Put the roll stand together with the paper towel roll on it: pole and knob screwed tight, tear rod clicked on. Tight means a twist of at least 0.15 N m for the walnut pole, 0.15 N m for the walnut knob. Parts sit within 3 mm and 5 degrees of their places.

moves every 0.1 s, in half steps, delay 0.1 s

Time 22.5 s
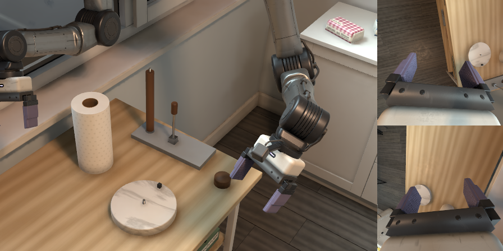C540 R406689474508585448406524526094e445671565 L540685423453583470444498583094e574669514

hold
R500494500 L500494500
R500480500e500482500 L500480500e500482500
R500462500e500464500 L500462500e500464500
R501450498e500452500 L501452498e500452500
R500452500e500454500 L500452500e501454498
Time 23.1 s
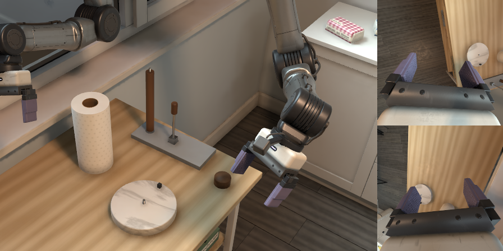C540 R406682474508585448406524526094e445665565 L540678423453583470444498583094e574663514

R500458500e500456500 L500458500e500456500
R500474500e499466502 L500474500e499466502
hold
hold
hold
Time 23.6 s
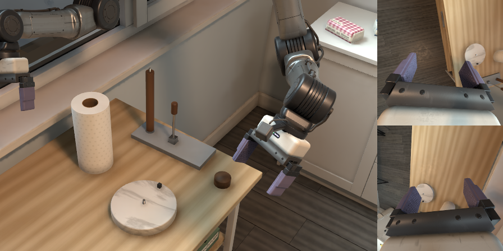C540 R406676474508585448406524526094e445658565 L540673423453583470444498583094e574656514

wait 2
L500498500
R505504506499494502500
R514514517497484501500e507506519
R523526533497472503500e512510535
R532534546494462505500e516512549
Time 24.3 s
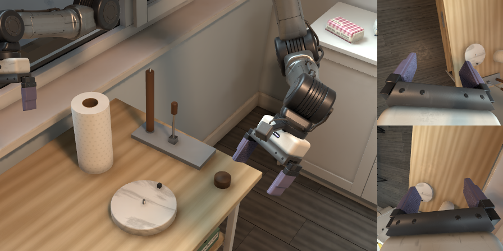C540 R408678476511584448405524519094e446659569 L540672423453583470444498583094e574656514

R541538557489454507500e515514564
R546540565485448508500e519512573
R553538571482444509500e521510578
R554534574481444508500e523506581
R554528574478446510500e521504578
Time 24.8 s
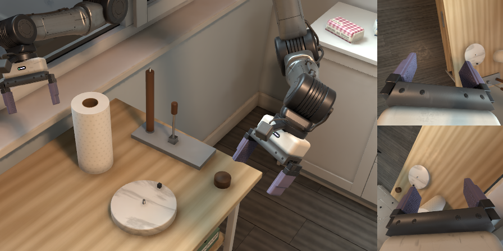C540 R419687492528580447405516474094e451662587 L540672423453583470444498583094e574656514

R551520569477450507500e521500574
R546514561477456505500e517498564
R535508549482466505500e513496550
R524506535486476504500e509496537
R515502519491488501500
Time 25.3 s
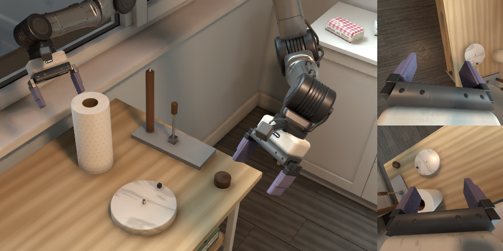C540 R431691508544572446421502439094e455662602 L540672423453583470444498583094e574656514

hold
hold
R498500499500500500500
hold
B498500500
B489501500
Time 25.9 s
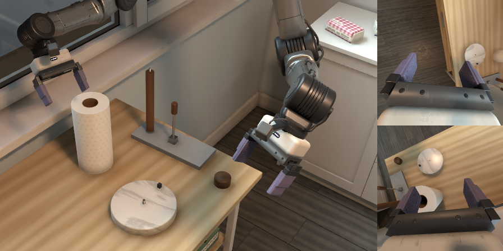C540 R432692509545571446423500436094e455661603 L540672423453583470444498583094e574656514

B474502500
R505502504 B460502500
B454502500
B460502500
B476502500
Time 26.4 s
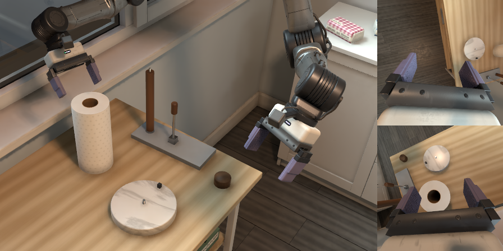C540 R440692521546571446423500436094e463661614 L548673434453583470444498583094e582656526

hold
hold
hold
hold
hold
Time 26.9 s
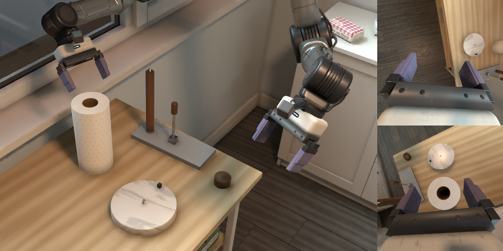C540 R444692525545571446423500436094e467661619 L552672439453583470444498583094e586656530

hold
hold
hold
L493502508
L484504518501500498497
L469508536504500495500
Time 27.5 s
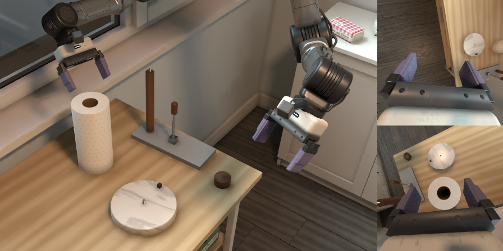C540 R444692525545571446423500436094e467661619 L551672439453583470444498583094e585656531

L456510553504500493494
L442512570507500492500
L432516581506504489490
L429516584499518483500e491504549
L429516584490538478497e511498539
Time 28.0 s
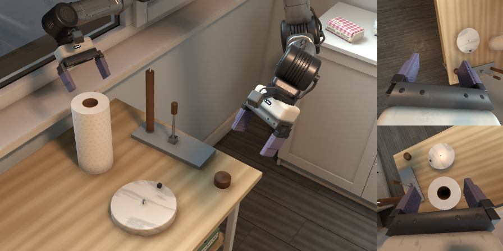C540 R444692525545571446423500436094e467661619 L537676456459588474446499584084e580659543

L431514583483558474500e528492524
L431514585478574470497e537488508
L431514585478582470500e540486494
L434516588479584472496e535488484
L436516589481584473500e525490474
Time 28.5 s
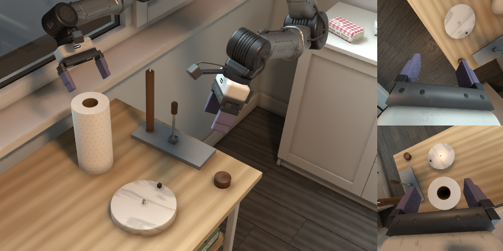C540 R444692525545571446423500436094e467661619 L521679475468592479495520598078e586657546

L439516592481584473497e517494468
L441514592483584474500e506496462
L444516596487586475496e496500461
L448514597488586477500e486502460
L452516598490586478497e477506461
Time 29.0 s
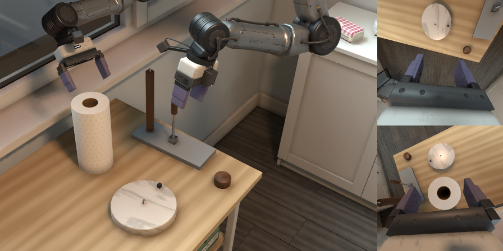C540 R444692525545571446423500436094e467661619 L505683501478597486572526564067e589656536

L456514599492586479500e467508464
L457514602494588479497e458510468
L459514602495588482500e450512472
L461516603495588482496e443512475
L461516603497588482500e435512481
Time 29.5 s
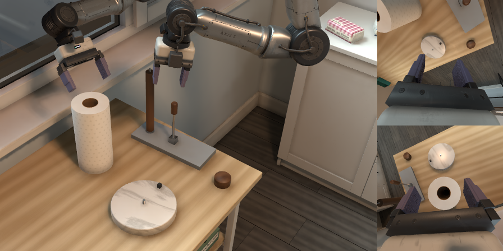C540 R444692525545571446423500436094e467662619 L494687527487599492599512493057e578658529

L460514605499588483497e427512485
L460514605503588484500e420510489
L463516602505586485500
L468522586504578489500
L474526569505568491500
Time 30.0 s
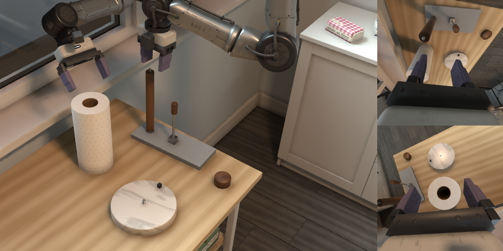C540 R444692525545571446423500436094e467661619 L484691554497600498567500425054e559661526

L485528539504550495500
L493526515503532499497
L497516501500516500497
L500506500500506500497
L497500501502500501497
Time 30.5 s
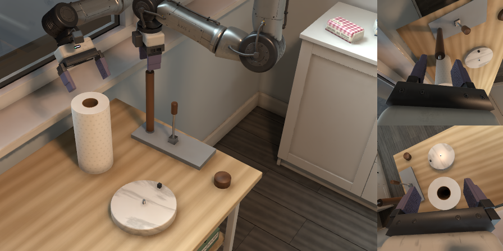C540 R444692525545571446423500436094e467661619 L482697561500600499539499408054e554660525

hold
hold
hold
L500510500
L500524500500500500486
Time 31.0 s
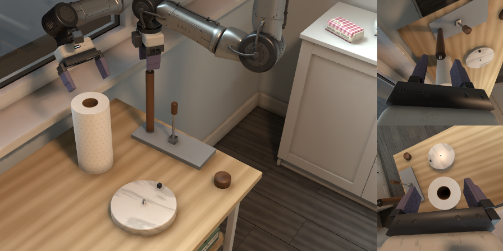C540 R444692525545571446423500436094e467661619 L481697561500600500539500408051e554660525

L503542499
L503554499
L503558499e501500498
L500554500
L498544499
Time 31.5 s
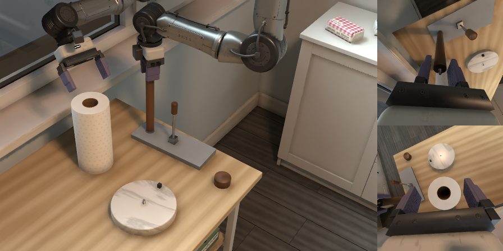C540 R444692525545571446423500436094e467661619 L482710561500600500539500408037e555660525

L500532500
L500518500
hold
L500500500
L500498500500500500481
hold
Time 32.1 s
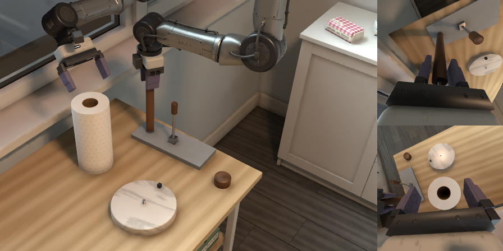C540 R444692525545571446423500436094e467661619 L482715561500600500539500408037e555661526

L500500500
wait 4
L500500500500500500492
hold
hold
L500490500500484500500
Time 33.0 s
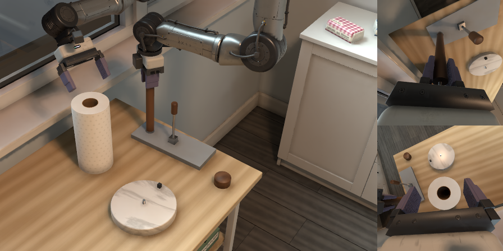C540 R444692525545571446423500436094e467661619 L482715561500600500539500408025e555661526

L500480500500464500500
L499472502500444500500
L499464502500432500500
L500454500500426500500
L501446492500426500500e515504547
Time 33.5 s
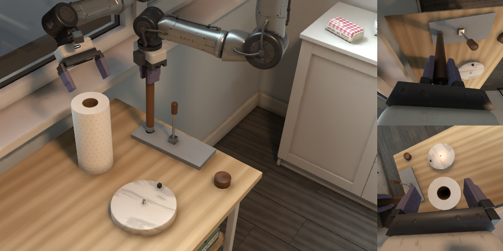C540 R444692525545571446423500436094e467661619 L482708561500600500573500432025e559662536

L500452462498428499500e514502530
L498464428498426499500e512500514
L499480403500426500500
L500490395500426500500
L501494391500426500500
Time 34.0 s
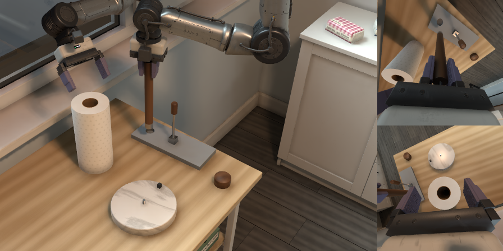C540 R444692525545571446423500436094e467661619 L481699546500600500600500490025e562662540

L499494392500428500500
L499496392498428499500e486502498
L499496391498426499500e478502495
L499496391498426499500e472502495
L499494392500426500500e464500495
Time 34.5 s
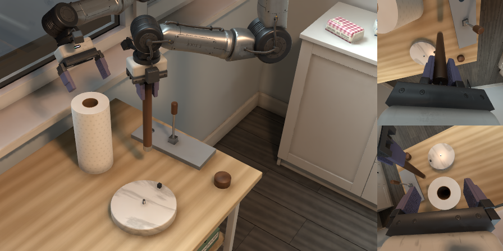C540 R444692525545571446423500436094e467661619 L482698518500600500585499553025e558662540

L499494392498426499500e457500489
L497494390497428501500
L499494392497428501500
L499498397500428500500
L499512418500434500500
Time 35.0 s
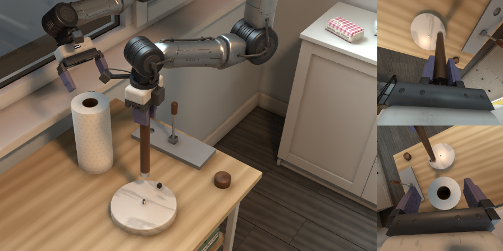C540 R444692525545571446423500436094e467661619 L482697491500600500535500594025e546662537

L497528442498444499500
L498534474498460499500e479496500
L499528491498474499500
L499514497500488500500
L497504501500496500500
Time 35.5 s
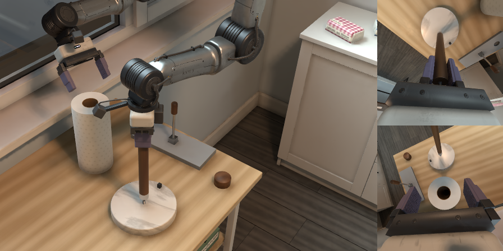C540 R444692525545571446423500436094e467661619 L482703480500600500496500600025e540661537

hold
hold
L500504500
L500506500
L500510500
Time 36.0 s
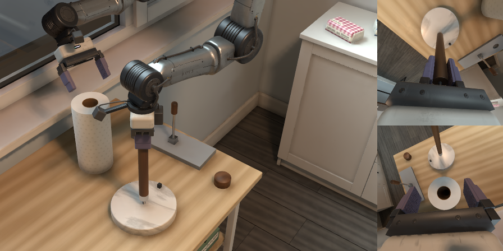C540 R444692525545571446423500436094e467661619 L481703480500600500496500600025e540661537

L500512500
L500512500
L500512500
L500512500
L500510500
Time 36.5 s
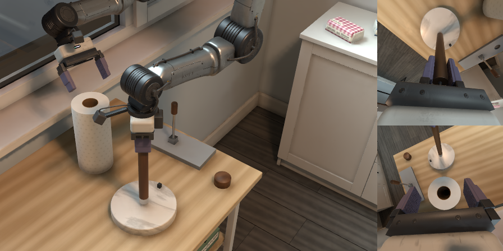C540 R444692525545571446423500436094e467661619 L481707480500600500496500600025e540661537

L500506500
hold
hold
L499504502500546500500
L499504502500592500500e546500449
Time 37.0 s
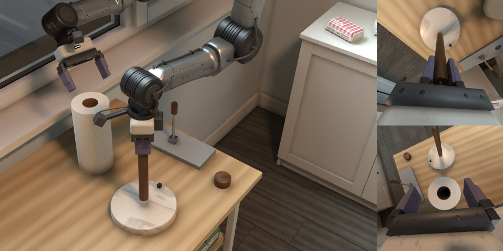C540 R444692525545571446423500436094e467661619 L481707480500600500497500600025e540661537

L500504500500618500500
L500504500500620500500
L499504502500622500500
L499504502500620500500e541484429
L499504502500620500500
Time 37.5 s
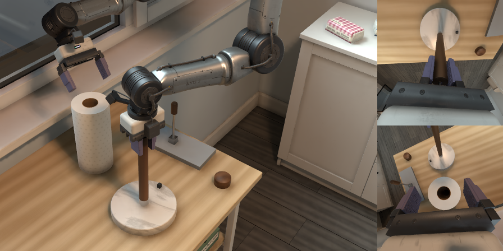C540 R444692525545571446423500436094e467661619 L481707480500600500589500546025e553659519

L499504502500620500500
L499504502498620499500
L499504502498620499500
L500504500500620500500
L500504500500620500500
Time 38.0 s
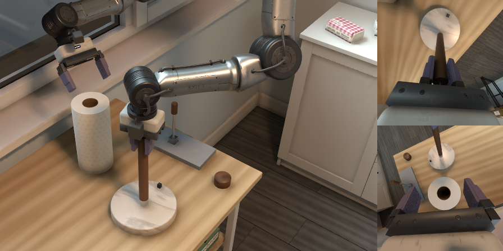C540 R444692525545571446423500436094e467661619 L481707480500600500589500455025e558654506

L499504502498620499500
L499504502498622499500
L500504500500622500500
L500504500500620500500
L499504502500620500500e497462449
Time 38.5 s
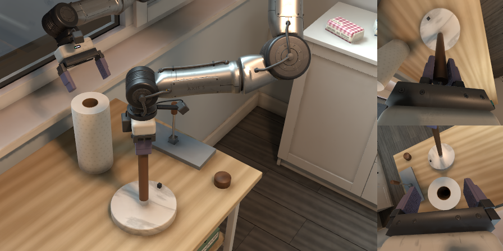C540 R444692525545571446423500436094e467661619 L481708480500600500506500400025e561646492

L500504500500620500500
L500504500500620500500
L500504500498620499500
L500502500498620499500
L498502499500620500500
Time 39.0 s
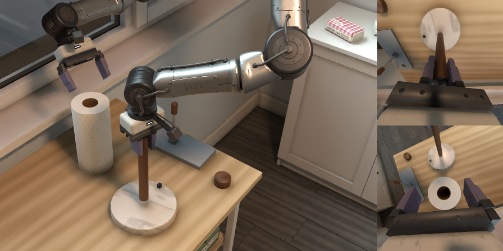C540 R444692525545571446423500436094e467661619 L481708480500600500416500445025e559637481

L498502499500620500500
L498502499500620500500
L498502499500620500500
L498502499500620500500
L498502499499620502500
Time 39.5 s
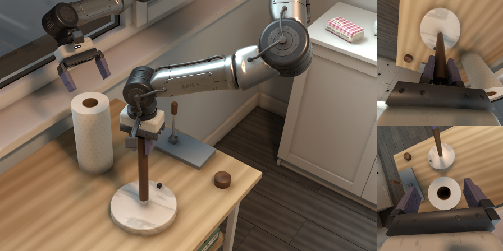C540 R444692525545571446423500436094e467661619 L482708480500600500416500554025e555628471

L497502501499620502500
L497502501500620500500
L497502501500612500500
L497502501499572502500
L497502501499530502500
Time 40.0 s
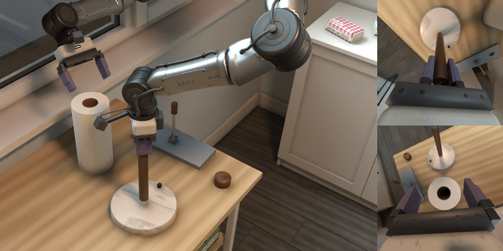C540 R444692525545571446423500436094e467661619 L482708480500600500493500600025e551621466

hold
hold
L497504501500500500510
L497504501499500502509
hold
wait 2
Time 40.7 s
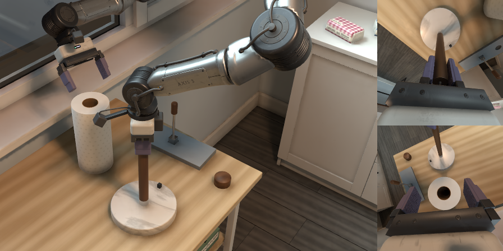C540 R444692525545571446423500436094e467661619 L482708480500600500496500600028e551621466

hold
L501498498500492500500
L501498498500454500500
L500500500500410500500
L499502502500386500500
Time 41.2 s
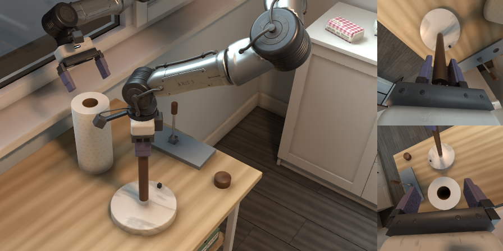C540 R444692525545571446423500436094e467661619 L481708480500600500484500599034e551621467

L500502500500382500500
L501500498500382500500
L500500500500382500500
L500500500500382500500
L499500502500382500500
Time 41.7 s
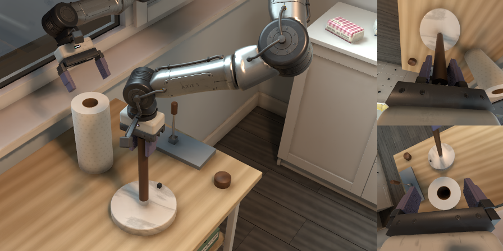C540 R444692525545571446423500436094e467661619 L481708480500600500404500528034e557631474

L500500500500380500500
L500500500500382500500e510528528
L500502500500382500500
L500500500498382499500
L499502502500382500500
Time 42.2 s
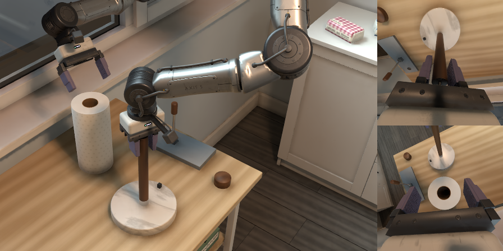C540 R444692525545571446423500436094e467661619 L481708480500600500421500438034e559637481

L500500500500382500500
L501500498500380500500
L500500500500380500500
L499502502500382500500
L500502500498382499500
